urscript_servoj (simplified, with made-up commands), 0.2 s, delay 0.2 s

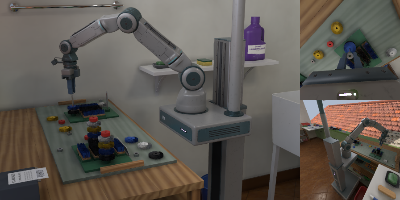R joints 22 42 -22 78 16 62 -10, 550 -351 1033, 0 -2 -100, -59 -81 1, 21. Torso joints 575. Base. Camera 896 1451 1465, -38 -89 -26, -92 40 -2
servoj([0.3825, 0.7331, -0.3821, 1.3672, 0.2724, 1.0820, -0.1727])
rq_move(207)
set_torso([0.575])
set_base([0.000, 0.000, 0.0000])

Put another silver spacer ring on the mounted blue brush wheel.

servoj([0.3816, 0.7384, -0.3787, 1.3914, 0.2748, 1.0545, -0.1767])
rq_move(255)
